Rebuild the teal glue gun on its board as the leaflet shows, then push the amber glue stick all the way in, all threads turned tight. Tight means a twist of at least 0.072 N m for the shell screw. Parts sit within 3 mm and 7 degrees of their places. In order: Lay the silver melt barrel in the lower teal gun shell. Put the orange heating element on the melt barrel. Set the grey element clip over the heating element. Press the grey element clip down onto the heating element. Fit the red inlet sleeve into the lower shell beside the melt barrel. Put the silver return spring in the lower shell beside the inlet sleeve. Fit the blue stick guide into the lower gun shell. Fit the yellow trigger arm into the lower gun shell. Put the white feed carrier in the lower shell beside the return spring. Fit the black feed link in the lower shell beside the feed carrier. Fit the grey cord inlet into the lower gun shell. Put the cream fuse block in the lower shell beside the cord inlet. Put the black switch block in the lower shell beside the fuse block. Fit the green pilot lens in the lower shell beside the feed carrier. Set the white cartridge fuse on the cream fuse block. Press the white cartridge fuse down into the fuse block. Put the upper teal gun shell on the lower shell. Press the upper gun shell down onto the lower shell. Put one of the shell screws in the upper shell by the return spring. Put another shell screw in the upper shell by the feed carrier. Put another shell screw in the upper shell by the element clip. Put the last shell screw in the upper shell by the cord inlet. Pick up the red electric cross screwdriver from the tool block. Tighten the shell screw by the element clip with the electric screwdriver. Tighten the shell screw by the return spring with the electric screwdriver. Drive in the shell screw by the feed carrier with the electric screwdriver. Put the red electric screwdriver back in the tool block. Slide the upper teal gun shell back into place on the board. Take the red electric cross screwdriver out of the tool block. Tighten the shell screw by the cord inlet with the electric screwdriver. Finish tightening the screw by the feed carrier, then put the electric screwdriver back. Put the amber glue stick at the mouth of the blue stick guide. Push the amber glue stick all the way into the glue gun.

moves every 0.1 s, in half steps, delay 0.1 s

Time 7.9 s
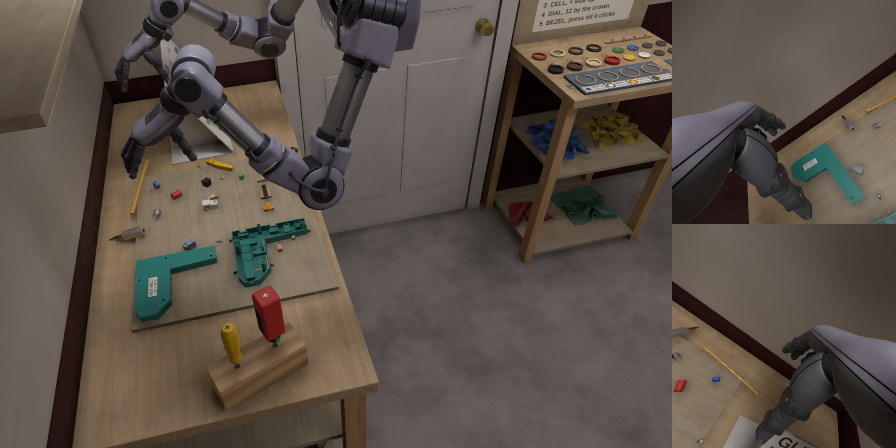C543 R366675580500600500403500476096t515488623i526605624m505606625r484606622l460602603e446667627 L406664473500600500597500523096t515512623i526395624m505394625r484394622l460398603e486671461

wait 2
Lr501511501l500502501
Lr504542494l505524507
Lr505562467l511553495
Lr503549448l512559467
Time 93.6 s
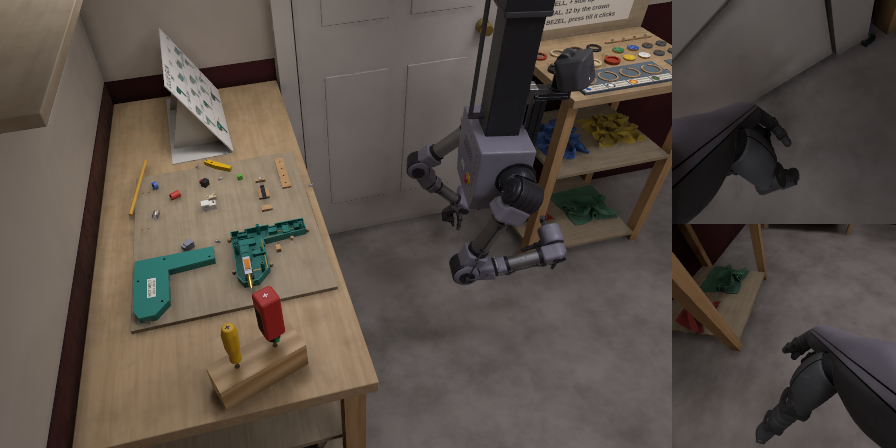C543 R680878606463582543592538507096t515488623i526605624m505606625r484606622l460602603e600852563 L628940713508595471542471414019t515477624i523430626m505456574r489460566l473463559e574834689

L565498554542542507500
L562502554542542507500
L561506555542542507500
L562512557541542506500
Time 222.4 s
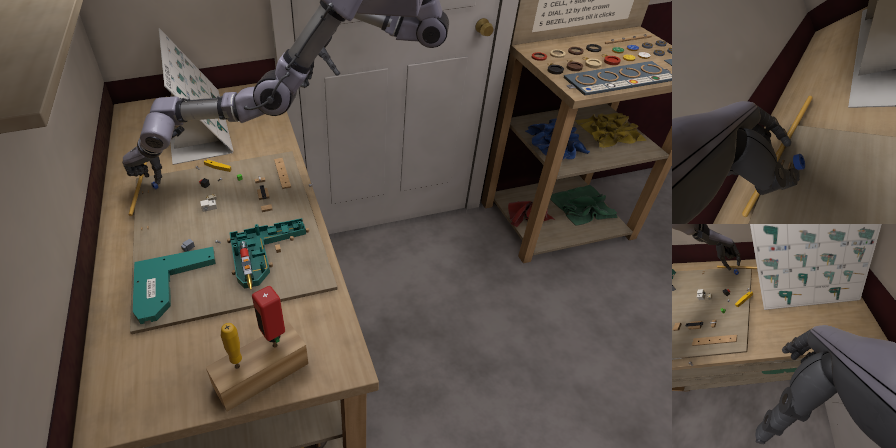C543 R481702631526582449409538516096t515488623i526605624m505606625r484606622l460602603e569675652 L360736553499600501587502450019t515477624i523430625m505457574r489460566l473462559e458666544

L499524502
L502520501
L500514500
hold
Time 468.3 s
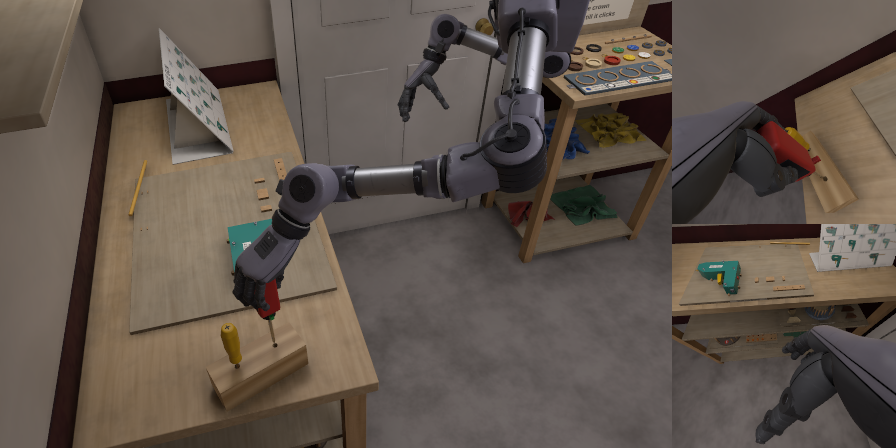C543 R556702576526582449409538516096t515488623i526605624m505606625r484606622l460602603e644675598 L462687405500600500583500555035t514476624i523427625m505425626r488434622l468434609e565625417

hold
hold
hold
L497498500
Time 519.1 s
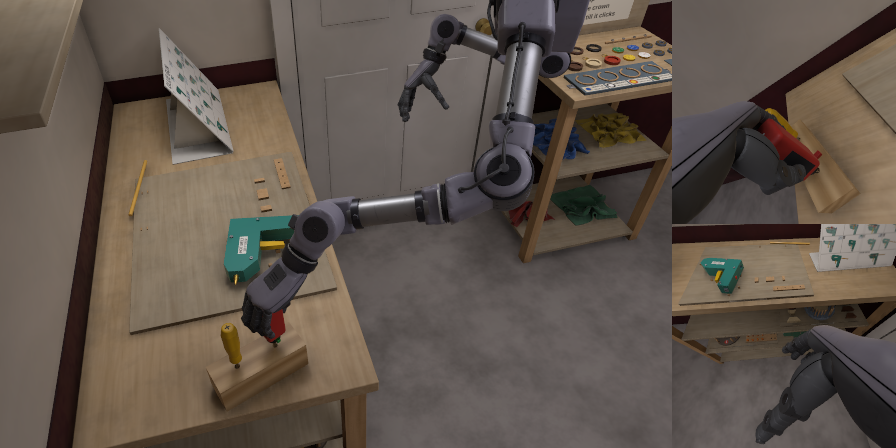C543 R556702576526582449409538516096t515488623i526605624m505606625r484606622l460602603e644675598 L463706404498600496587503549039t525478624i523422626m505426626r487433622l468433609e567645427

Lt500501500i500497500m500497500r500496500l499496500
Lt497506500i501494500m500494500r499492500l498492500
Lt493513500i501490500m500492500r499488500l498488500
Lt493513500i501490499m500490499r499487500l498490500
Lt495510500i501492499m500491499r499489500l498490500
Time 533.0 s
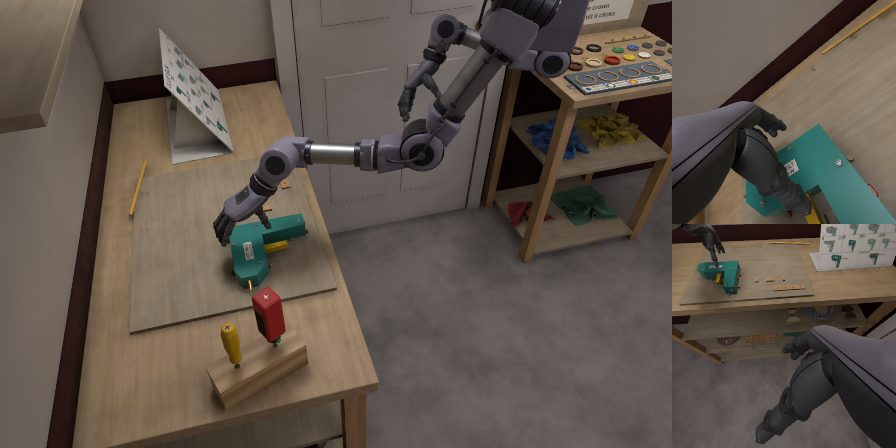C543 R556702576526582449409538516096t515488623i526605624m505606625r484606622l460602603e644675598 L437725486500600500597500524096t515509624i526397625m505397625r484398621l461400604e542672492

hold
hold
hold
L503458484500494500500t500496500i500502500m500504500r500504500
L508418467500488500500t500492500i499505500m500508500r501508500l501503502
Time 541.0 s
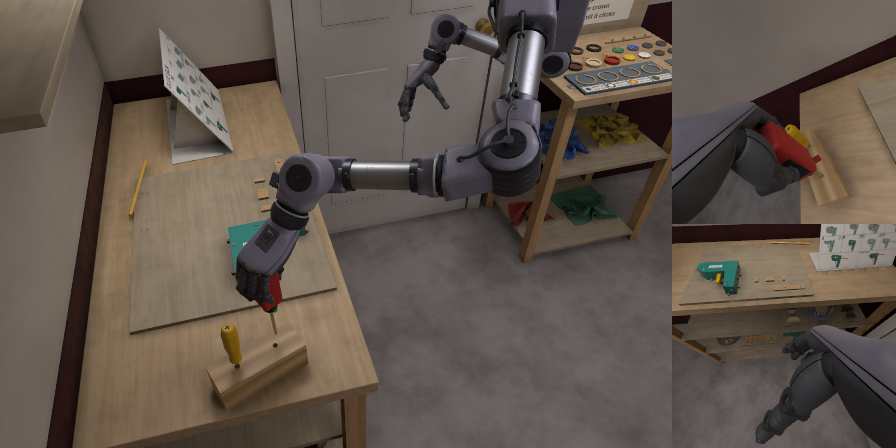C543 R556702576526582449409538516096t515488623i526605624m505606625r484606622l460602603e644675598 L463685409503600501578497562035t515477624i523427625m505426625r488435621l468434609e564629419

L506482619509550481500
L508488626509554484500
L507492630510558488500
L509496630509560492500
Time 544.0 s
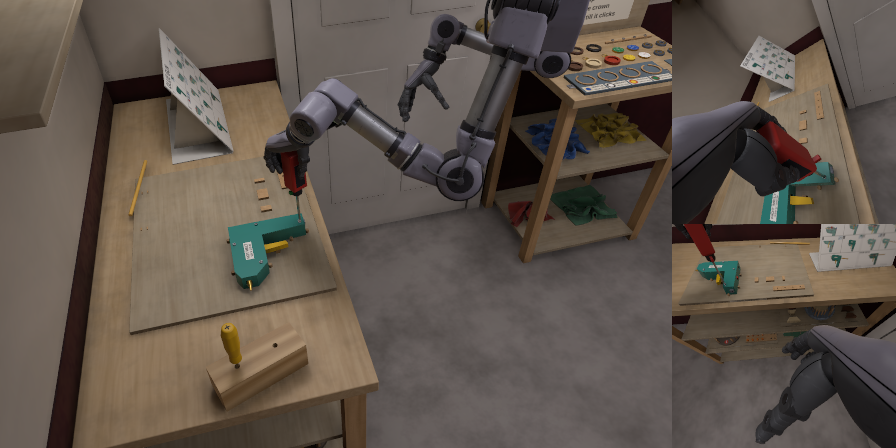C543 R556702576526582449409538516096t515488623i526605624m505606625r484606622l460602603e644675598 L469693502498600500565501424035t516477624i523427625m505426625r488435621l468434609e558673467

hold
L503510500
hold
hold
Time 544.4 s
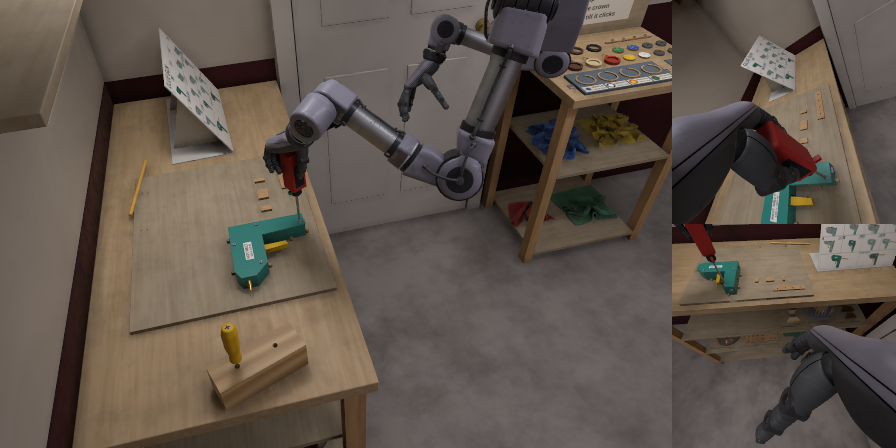C543 R556702576526582449409538516096t515488623i526605624m505606625r484606622l460602603e644675598 L469694502498600500565501424035t516477624i523427625m505426625r488435621l468434609e558674467

L503508500
hold
hold
hold
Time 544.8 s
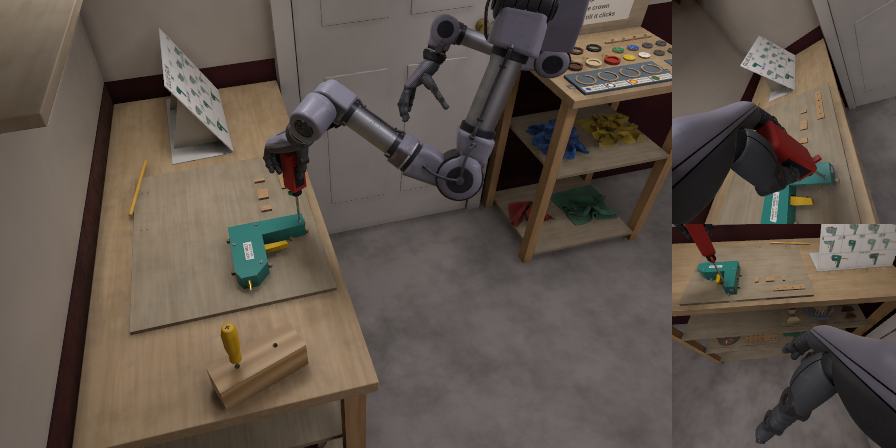C543 R556702576526582449409538516096t515488623i526605624m505606625r484606622l460602603e644675598 L469694502498600500565501424035t516477624i523427625m505426625r488435621l468434609e558674468

hold
hold
hold
L503508500t508445467
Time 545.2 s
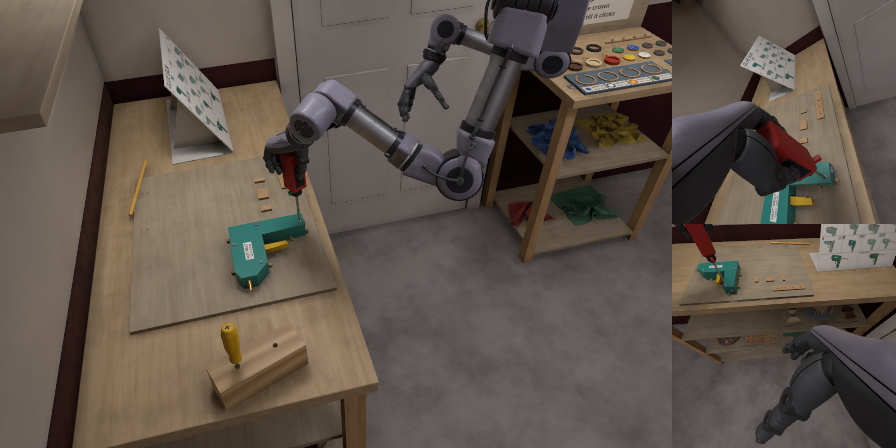C543 R556702576526582449409538516096t515488623i526605624m505606625r484606622l460602603e644675598 L469694502498600500565501424035t516477624i523427625m505426625r488435621l468434609e558674468

hold
L501510498
L501508498
hold
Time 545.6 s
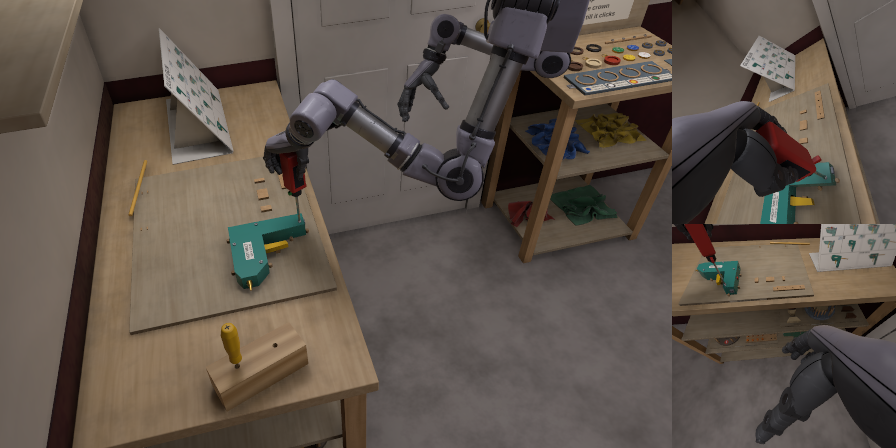C543 R556702576526582449409538516096t515488623i526605624m505606625r484606622l460602603e644675598 L469694502498600500565501424035t514476624i523427625m505426625r488435621l468434609e558674468

hold
L503508500
hold
L503510500
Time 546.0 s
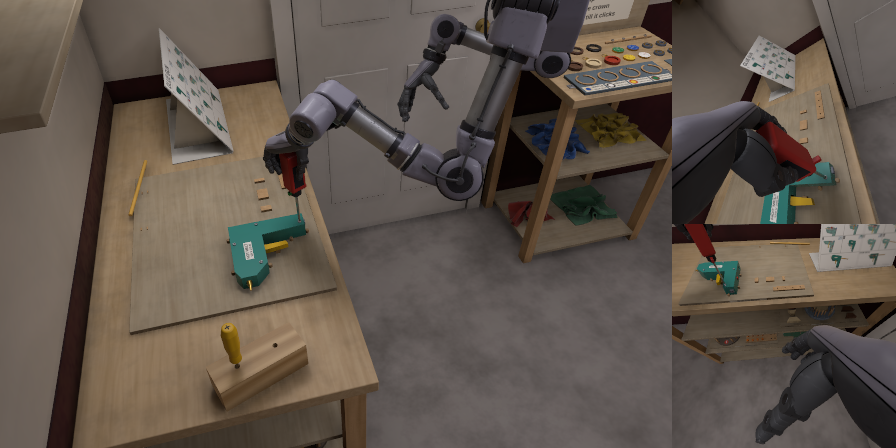C543 R556702576526582449409538516096t515488623i526605624m505606625r484606622l460602603e644675598 L469694502498600500565501424035t513476624i523427625m505426626r488435621l468434609e558674468

hold
hold
L504508498t512445467m500524490
hold
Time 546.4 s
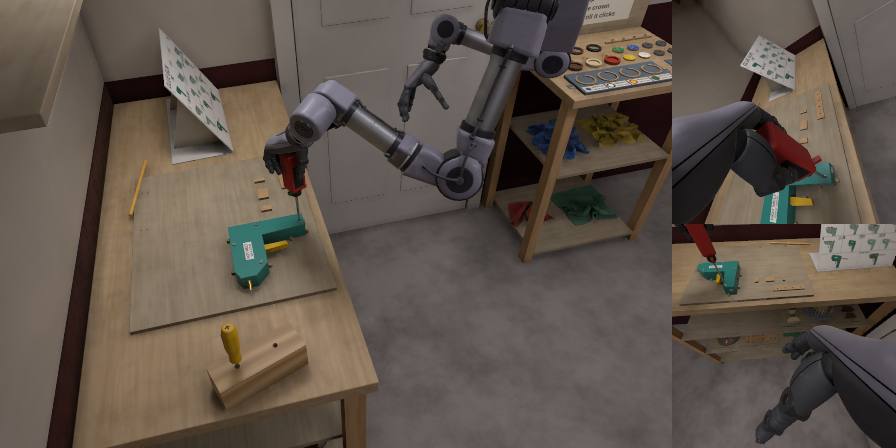C543 R556702576526582449409538516096t515488623i526605624m505606625r484606622l460602603e644675598 L469694502498600500565501424035t513476624i523427625m505426626r488435621l468434609e558674468

hold
L501510498
hold
L503508500
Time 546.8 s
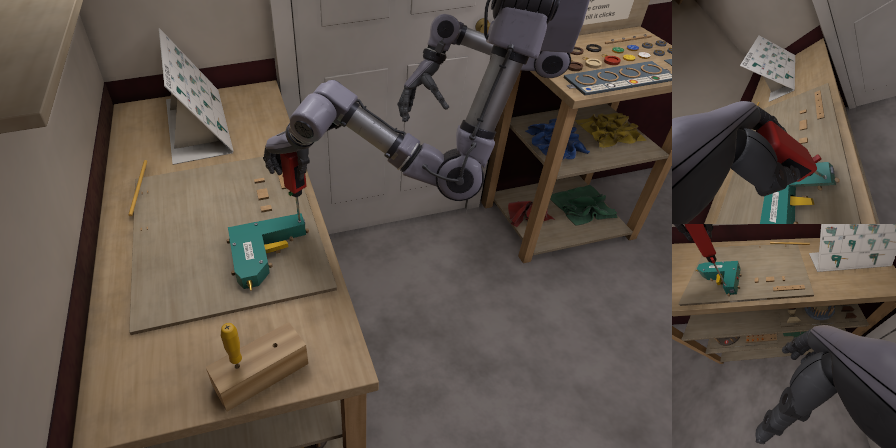C543 R556702576526582449409538516096t515488623i526605624m505606625r484606622l460602603e644675598 L469694502498600500565501424035t516477624i523427625m505427625r488435621l468434609e558674468

hold
hold
hold
hold
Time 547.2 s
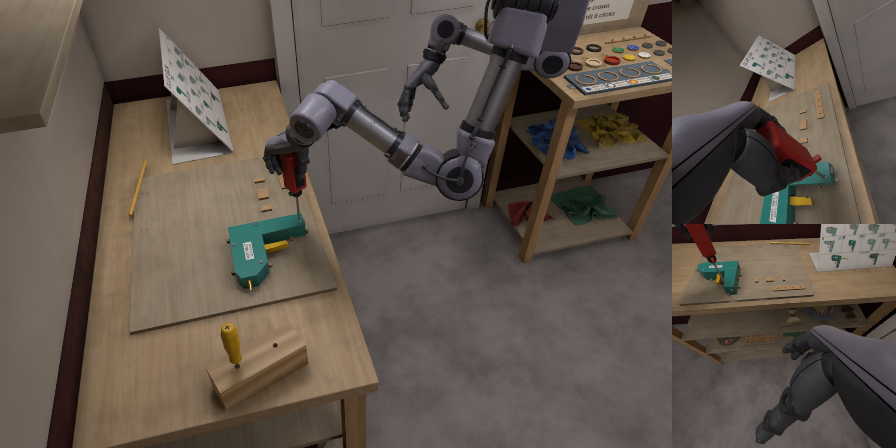C543 R556702576526582449409538516096t515488623i526605624m505606625r484606622l460602603e644675598 L469694502498600500565501424035t517477624i523427625m505427625r488435621l468434609e558674468

L501510498
hold
L503508500
hold
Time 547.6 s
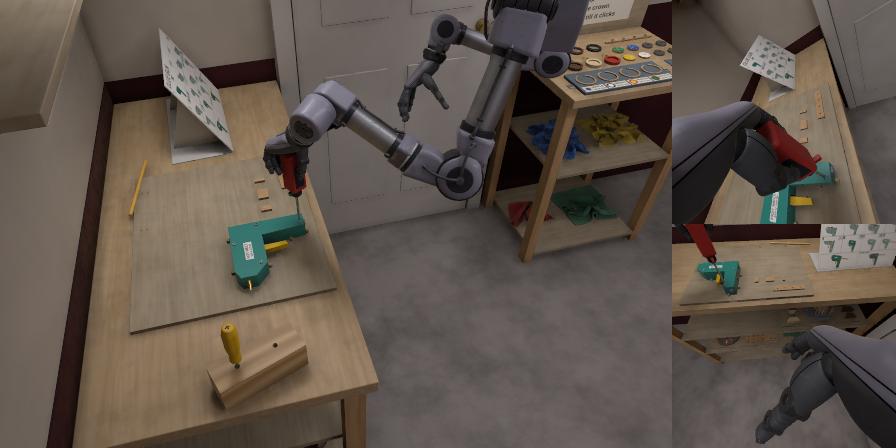C543 R556702576526582449409538516096t515488623i526605624m505606625r484606622l460602603e644675598 L469694502498600500565501424035t517477624i523427625m505427625r488435621l468434609e558674468

hold
Lt508445467
L501510498
hold
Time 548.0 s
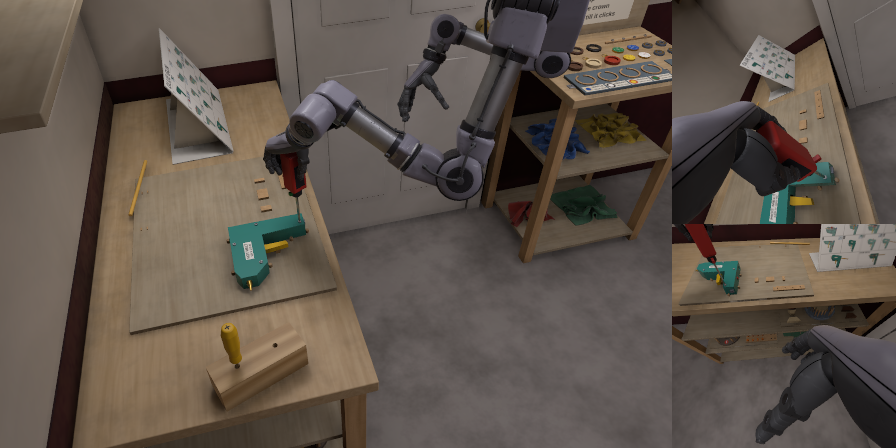C543 R556702576526582449409538516096t515488623i526605624m505606625r484606622l460602603e644675598 L469694502498600500565501424035t516477624i523427625m505427625r488435621l468434609e558674468

L504508498
hold
hold
hold
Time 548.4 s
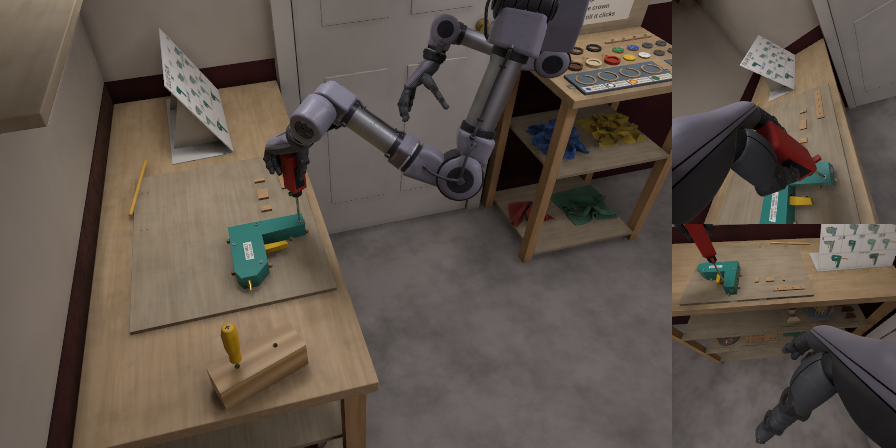C543 R556702576526582449409538516096t515488623i526605624m505606625r484606622l460602603e644675598 L469694502498600500565501424035t516477624i523427625m505427625r488435621l468434609e558674468

L501510498
hold
L503508500
hold
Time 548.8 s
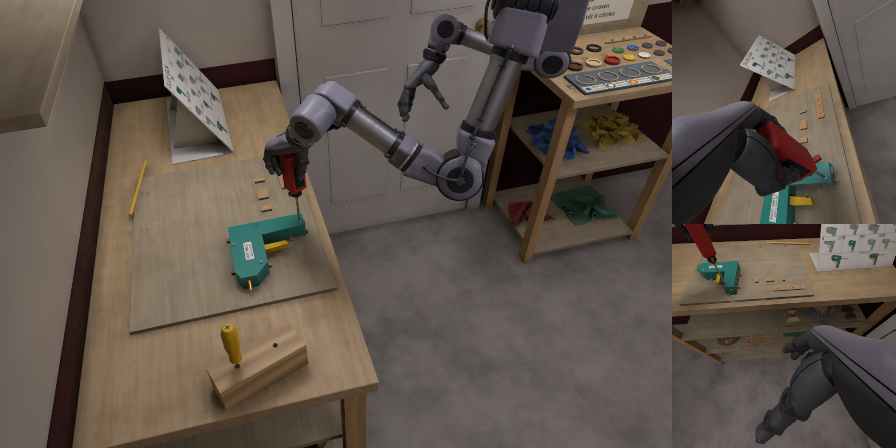C543 R556702576526582449409538516096t515488623i526605624m505606625r484606622l460602603e644675598 L469694502498600500565501424035t516477624i523427625m505427625r488435621l468434609e558674468

hold
L501510498
hold
L503508500
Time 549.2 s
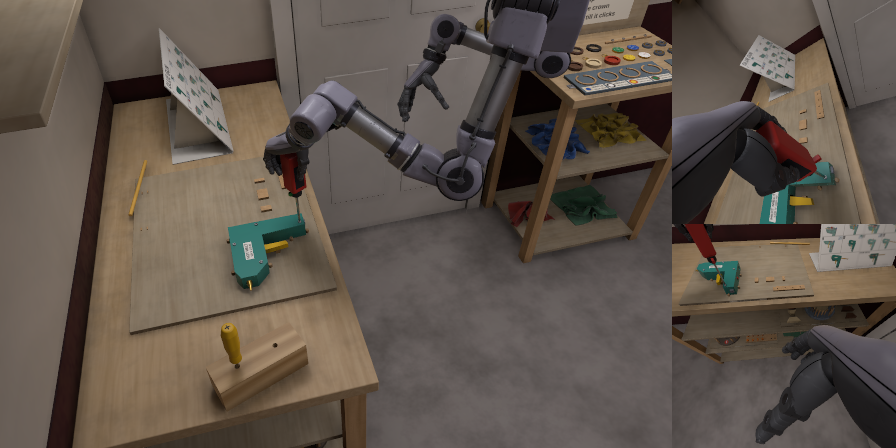C543 R556702576526582449409538516096t515488623i526605624m505606625r484606622l460602603e644675598 L469695502498600500565501424035t516477624i523427625m505427625r488435621l468434609e558674468

hold
hold
hold
Lt507445468
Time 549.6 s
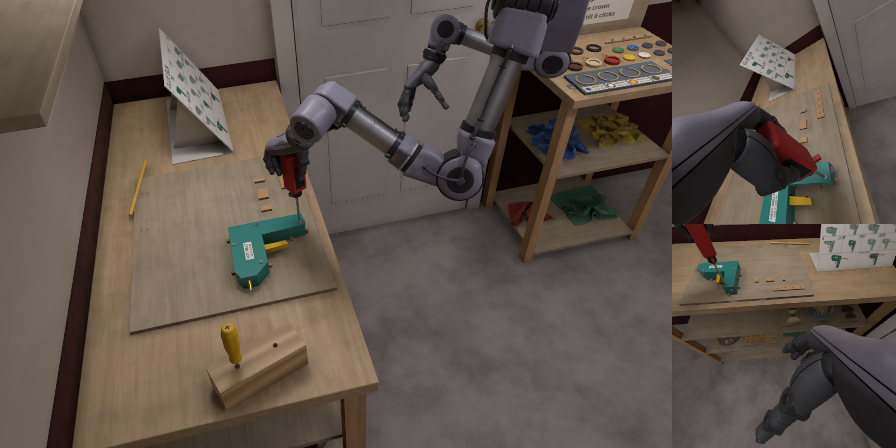C543 R556702576526582449409538516096t515488623i526605624m505606625r484606622l460602603e644675598 L469695502498600500566501424035t517477624i523427625m505427625r488435621l468434609e559674468

hold
L503510500
hold
hold
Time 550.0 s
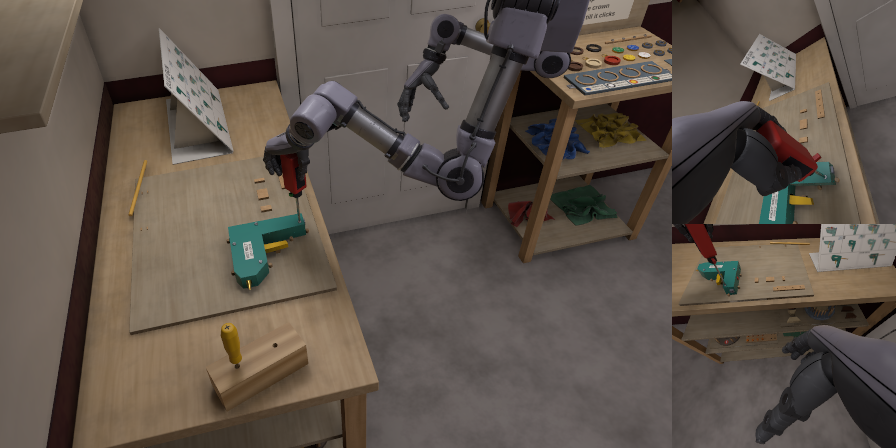C543 R556702576526582449409538516096t515488623i526605624m505606625r484606622l460602603e644675598 L469695502498600500566501425034t519477624i523427625m505428625r488435621l468434609e559674468

hold
L506508500t501445468m500521491
hold
L504510501
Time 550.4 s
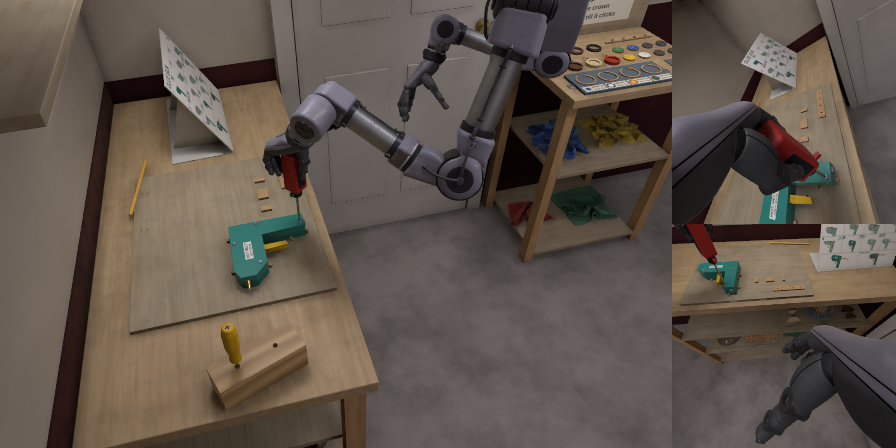C543 R556702576526582449409538516096t515488623i526605624m505606625r484606622l460602603e644675598 L469695502498600500567501426034t522477624i523426626m505429625r488435621l468434609e559674468

Lt498444468m500520491
hold
hold
hold
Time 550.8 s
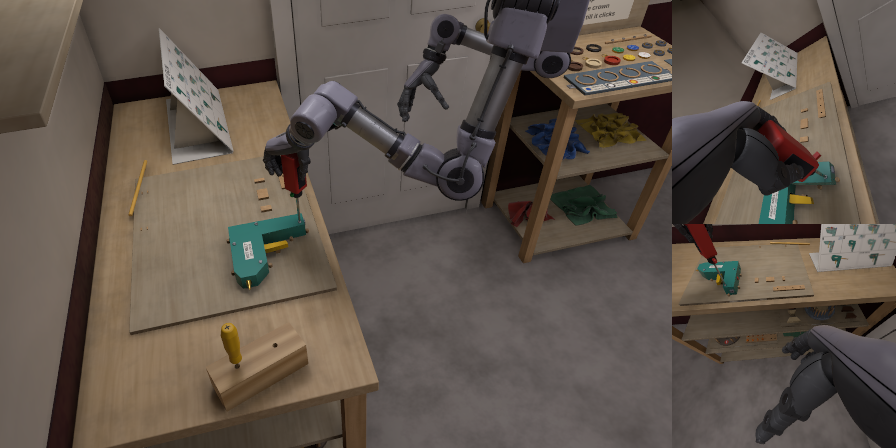C543 R556702576526582449409538516096t515488623i526605624m505606625r484606622l460602603e644675598 L469695502498600500567501426034t522477624i523427625m505429625r488435621l468434609e559674468

L504508501
Lt499444468
hold
hold
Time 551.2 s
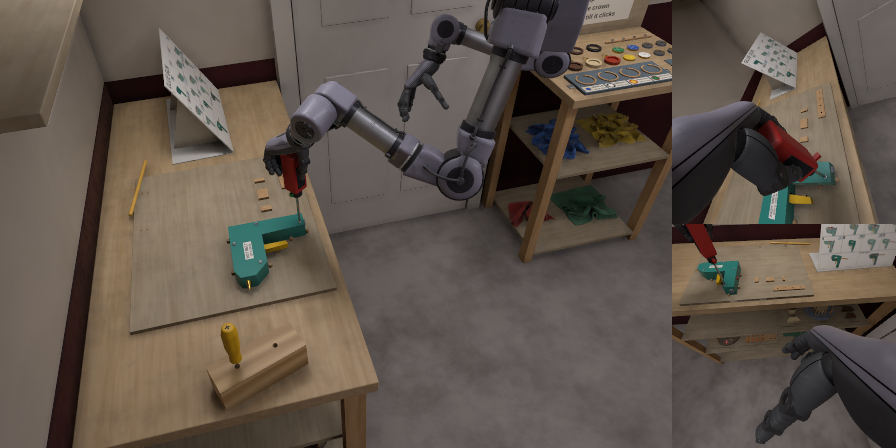C543 R556702576526582449409538516096t515488623i526605624m505606625r484606622l460602603e644675598 L469695502498600500567501426034t519477624i523426626m505428625r488435621l468434609e559674468

hold
L503510500
Lt501445468
hold
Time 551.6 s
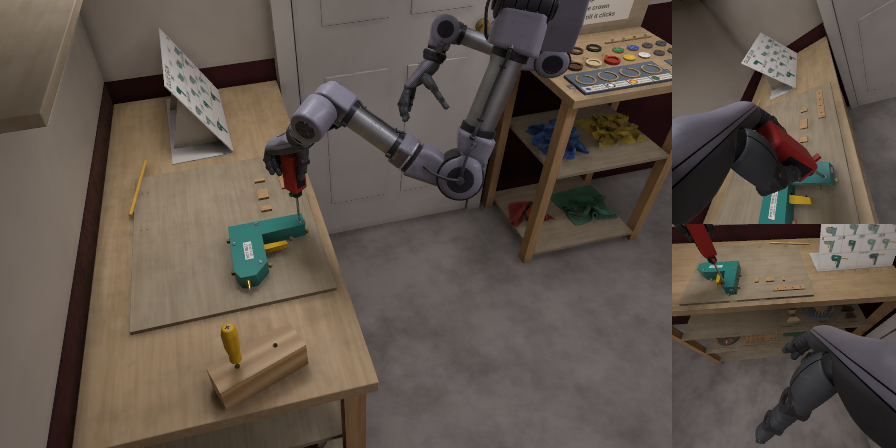C543 R556702576526582449409538516096t515488623i526605624m505606625r484606622l460602603e644675598 L469695502498600500567501426034t517477624i523427625m505428625r488435621l468434609e559674469

hold
L503508497500490500500
L504508498500476500500
L503508500500472500500
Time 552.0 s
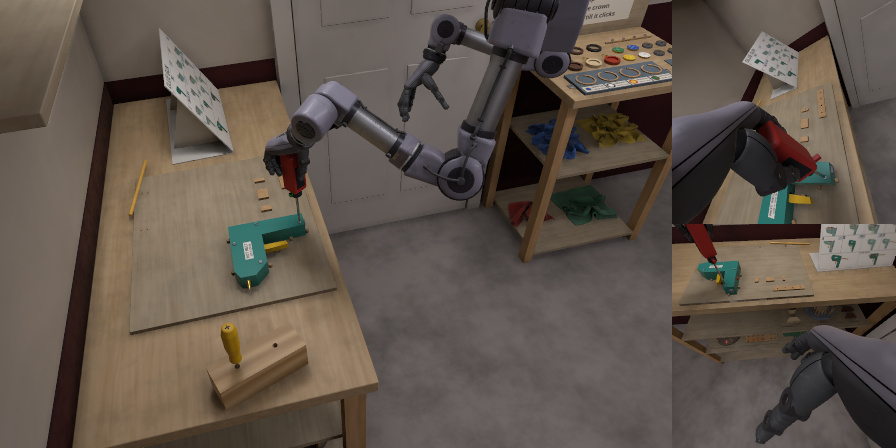C543 R556702576526582449409538516096t515488623i526605624m505606625r484606622l460602603e644675598 L469695502498600500570501429035t515477624i523427625m505427625r488435621l468434609e560675469

L501508498500470500500t506446469m500524490
L501508498498470499500
L503508497498470499500t512447470m500526489r500502500
L503506497498482499500
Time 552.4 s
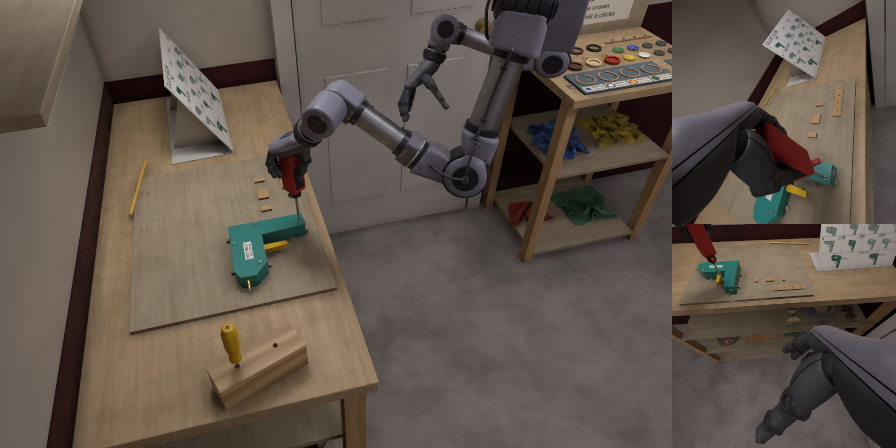C543 R556702576526582449409538516096t515488623i526605624m505606625r484606622l460602603e644675598 L469695502498600500585502447034t505475623i523428625m505424625r487433622l468434609e563678476

L503502497498494499500t518447470i497535485
L503492497
L503484497t520446469
L500484497
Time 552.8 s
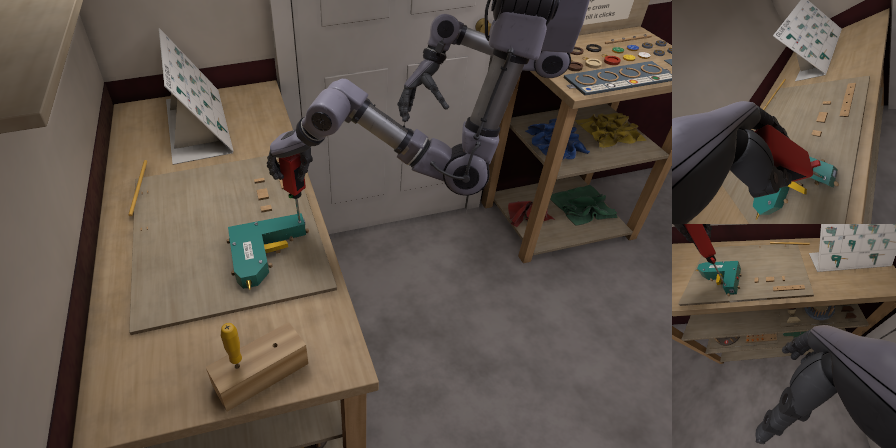C543 R556702576526582449409538516096t515488623i526605624m505606625r484606622l460602603e644675598 L470695502499600500589501455034t505476623i523429625m505425625r488434622l468434609e564678478

hold
Lt517445468m500526490r499500500
hold
L496496502500502500500
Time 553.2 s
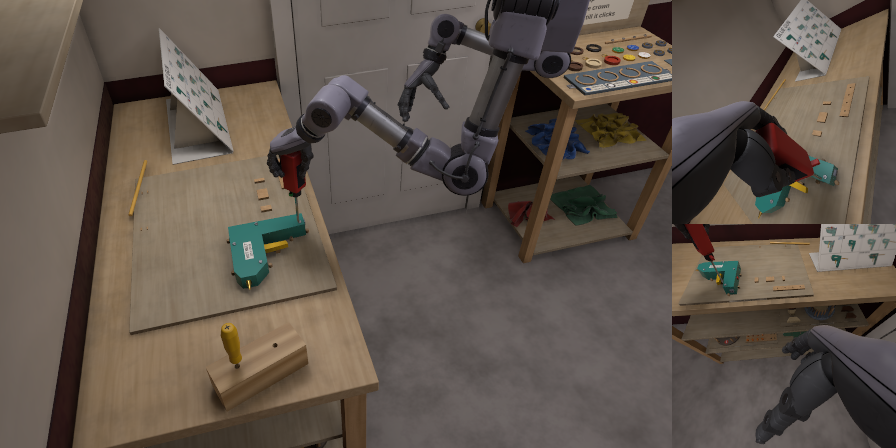C543 R556702576526582449409538516096t515488623i526605624m505606625r484606622l460602603e644675598 L470693501499600500589501455035t510477624i523428625m505426625r488435622l468434609e564678478

L479488500500508500500m500523491
L460480500500516500500
L450478499501520498500
L450482499501522498500
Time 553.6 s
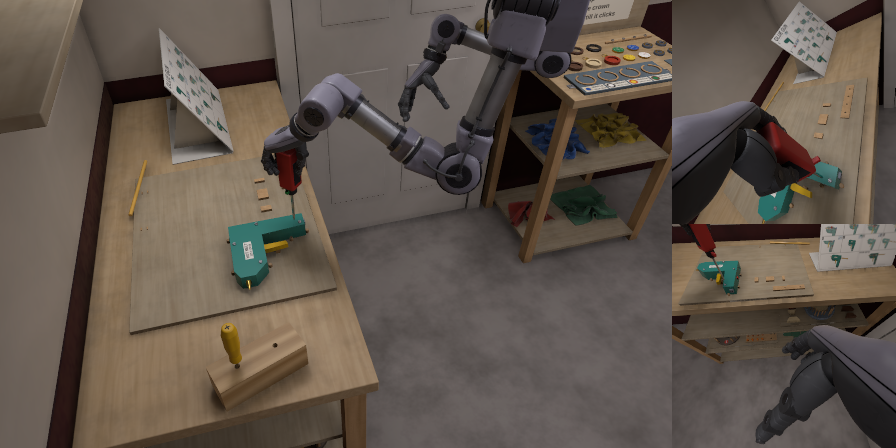C543 R556702576526582449409538516096t515488623i526605624m505606625r484606622l460602603e644675598 L465691502499600500586501449035t514478624i523428625m505427625r488435622l468434609e558676477

L450488499501520498500
L448492500503520500500
L448498500502520501500
L448502500500520500500
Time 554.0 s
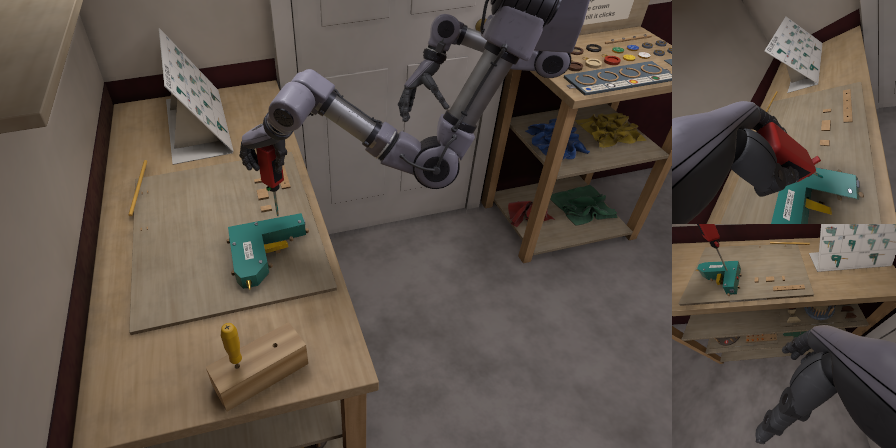C543 R556702576526582449409538516096t515488623i526605624m505606625r484606622l460602603e644675598 L455689502500600501577500436035t514478624i523428625m505427625r488435622l468434609e546671476

L449508501501520498500
L455510500503520500500
L473506498500512500500
L490500499
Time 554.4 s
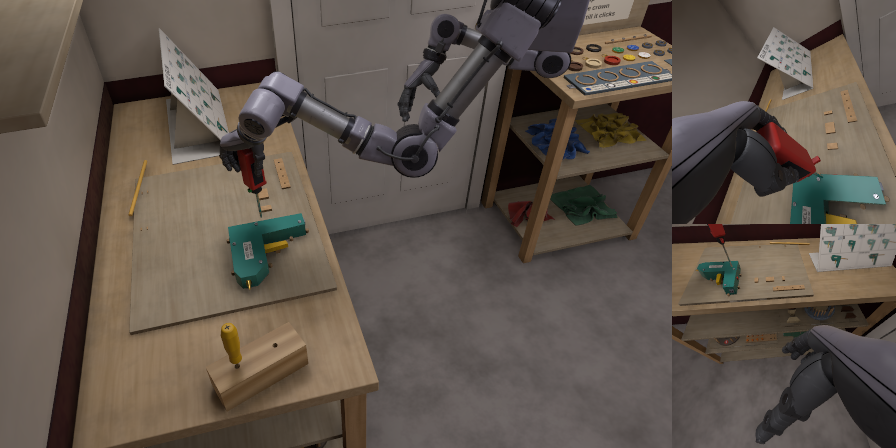C543 R556702576526582449409538516096t515488623i526605624m505606625r484606622l460602603e644675598 L444691502501600502566501425035t514478624i523428625m505427625r488435622l468434609e535665478

hold
hold
L494500498
L490502494
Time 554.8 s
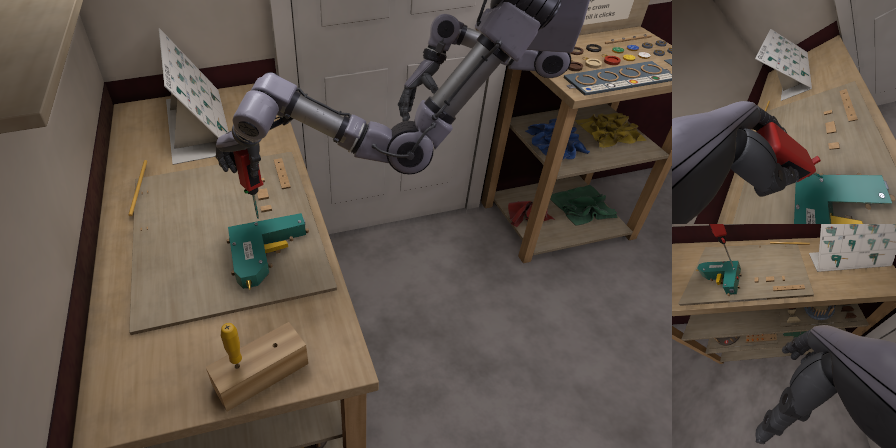C543 R556702576526582449409538516096t515488623i526605624m505606625r484606622l460602603e644675598 L443691502501600502565500424035t514478624i523428625m505427625r488435622l468434609e533664479

L491504495t512444466
L497506497
hold
hold
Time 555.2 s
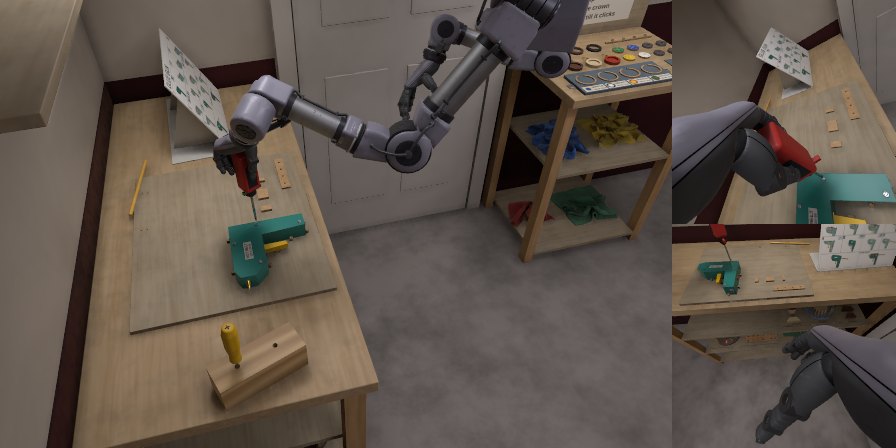C543 R556702576526582449409538516096t515488623i526605624m505606625r484606622l460602603e644675598 L441692501501600502565500424035t517478624i523428625m505428625r488435622l468434609e532663479

hold
L503500500499500504500t506444467i497537484
L504502501498500506500
hold
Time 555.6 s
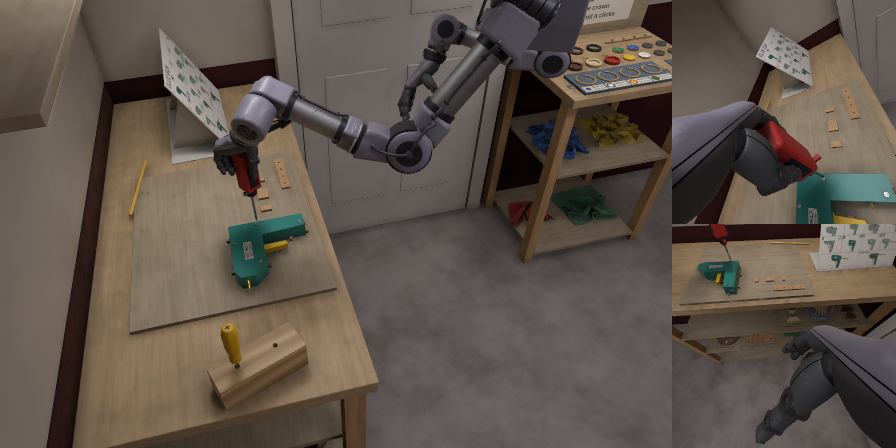C543 R556702576526582449409538516096t515488623i526605624m505606625r484606622l460602603e644675598 L441692501500600501565501424035t518478624i523428625m505428624r488435622l468434609e533664479

L500498500
hold
hold
hold
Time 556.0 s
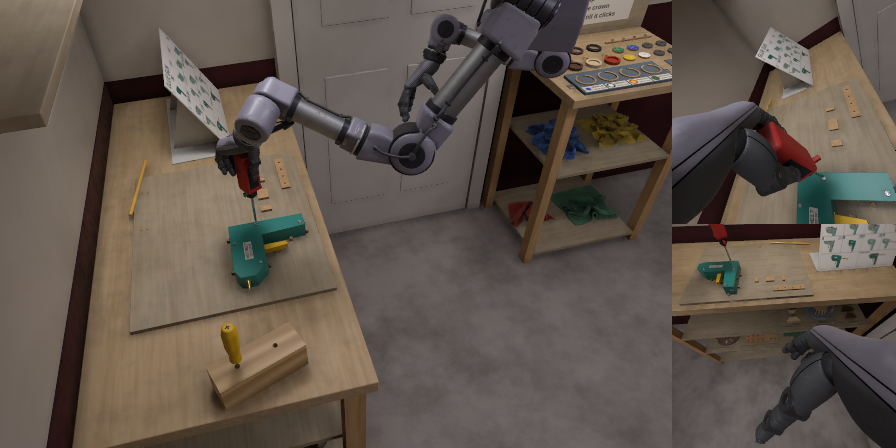C543 R556702576526582449409538516096t515488623i526605624m505606625r484606622l460602603e644675598 L442693501499600500565501424035t517478624i523428625m505428625r488435622l468434609e534665479

L498504499
L498510499
L500512500
L500510500
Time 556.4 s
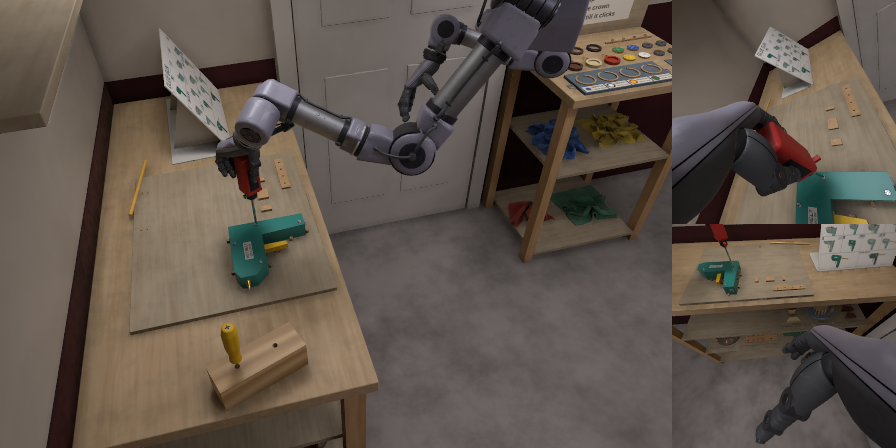C543 R556702576526582449409538516096t515488623i526605624m505606625r484606622l460602603e644675598 L442694501499600501565501424035t517478624i523428625m505428625r488435622l468434609e534665479

L503510500
L503512500
hold
L504510501
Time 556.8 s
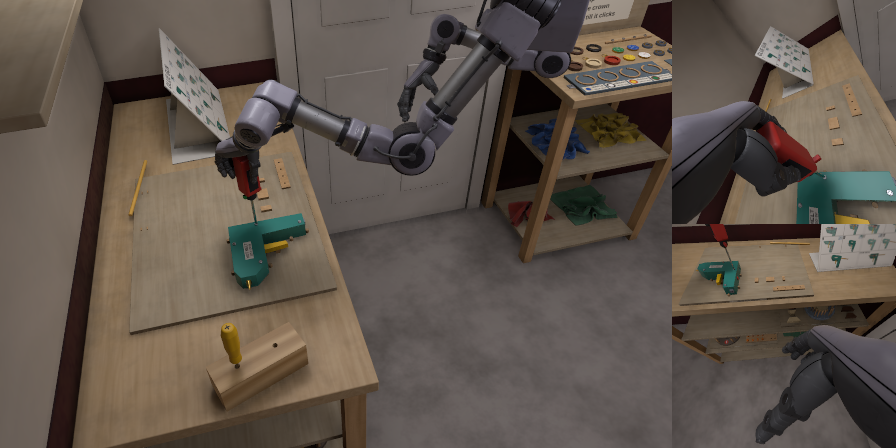C543 R556702576526582449409538516096t515488623i526605624m505606625r484606622l460602603e644675598 L441695500498600500565501424035t517478624i523428625m505428625r488435622l468434609e534665479

hold
hold
hold
hold
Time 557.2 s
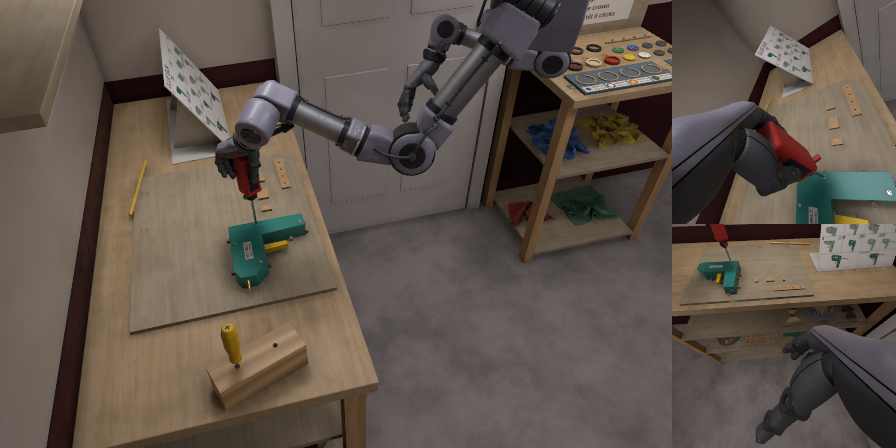C543 R556702576526582449409538516096t515488623i526605624m505606625r484606622l460602603e644675598 L441695501498600500566501425035t517478624i523428625m505428625r488435622l468434609e535665479

L503510500t506444467
hold
L504510501
hold
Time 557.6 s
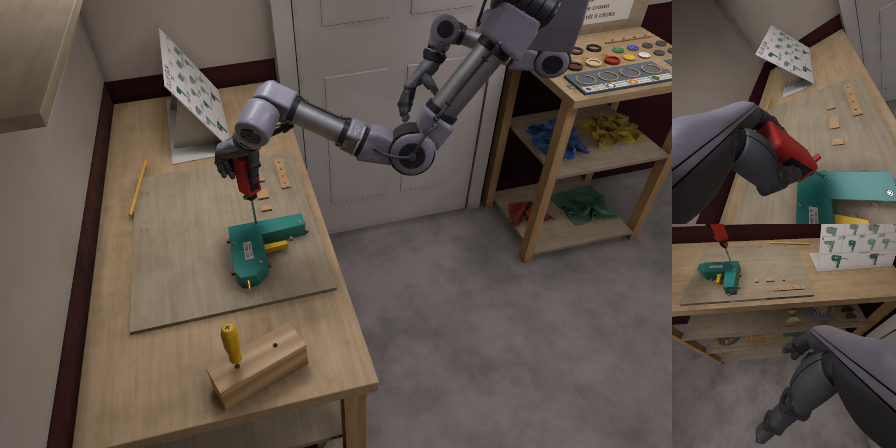C543 R556702576526582449409538516096t515488623i526605624m505606625r484606622l460602603e644675598 L441695500498600500566501425035t518478624i523427625m505428625r488435622l468434609e535665479

hold
hold
Lt500444468m500519492
L506512502
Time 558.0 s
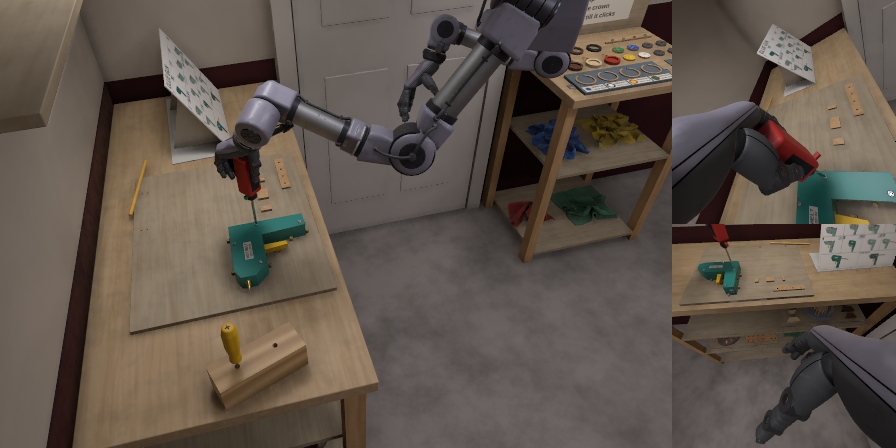C543 R556702576526582449409538516096t515488623i526605624m505606625r484606622l460602603e644675598 L441695500498600500567501426034t522477624i523427625m505430624r488435622l468434609e535665479

hold
hold
L506510502t498444468
hold
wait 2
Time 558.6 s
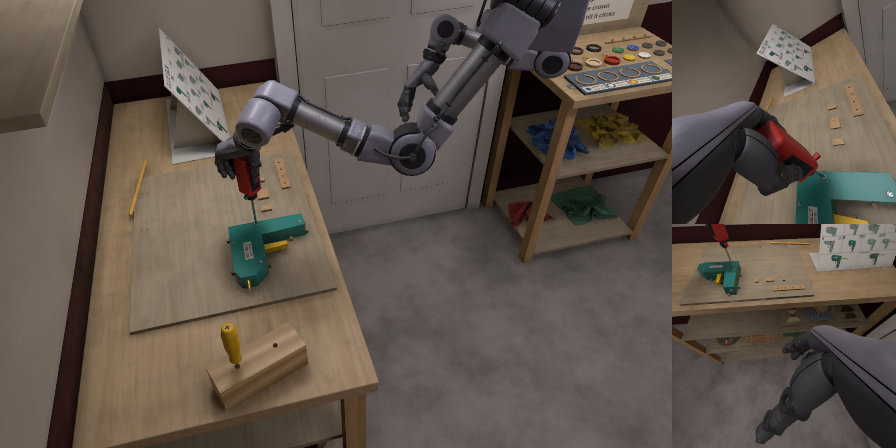C543 R556702576526582449409538516096t515488623i526605624m505606625r484606622l460602603e644675598 L441695500498600500567501426034t520477624i523427625m505429625r488435622l468434609e535665479

L504510501500492500500
L504510501500478500500
L504510501500470500500
L502510501498470499500
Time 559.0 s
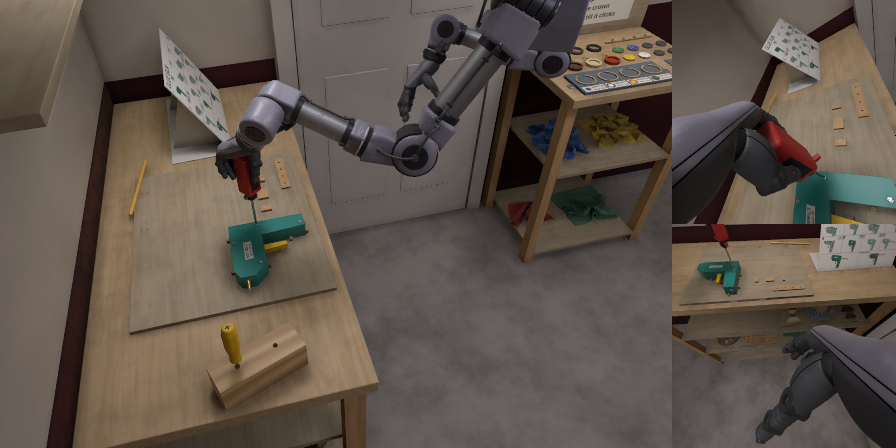C543 R556702576526582449409538516096t515488623i526605624m505606625r484606622l460602603e644675598 L442695501498600500574502433035t516477624i523427625m505428625r488435622l468434609e537667480

L502510501500470497500t506446469m500523491
L503510500501470498500
L504508498498482499500
L504504498t514447470i497536485m500526490
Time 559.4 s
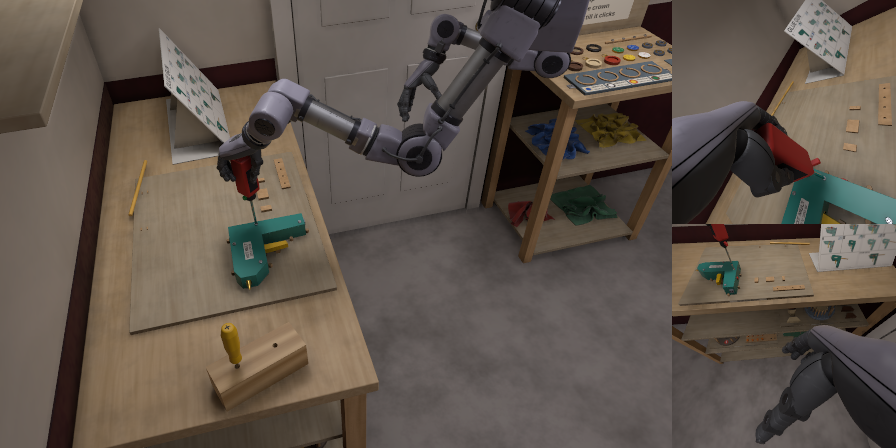C543 R556702576526582449409538516096t515488623i526605624m505606625r484606622l460602603e644675598 L441695501498600501588502453034t506476623i523428625m505425625r488434622l468434609e540670484

L504494498498500499500
L503486497t517447470r500502499
L500484497
Lt517446469
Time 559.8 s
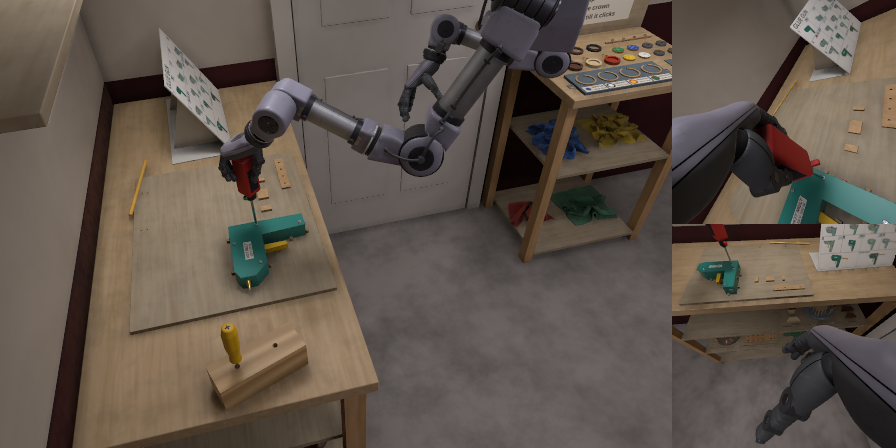C543 R556702577526582449409538516096t515488623i526605624m505606625r484606622l460602603e644675598 L442694501498600500589502455034t506476623i523428625m505425625r488434622l468434609e540670485

hold
hold
Lt516445468
hold
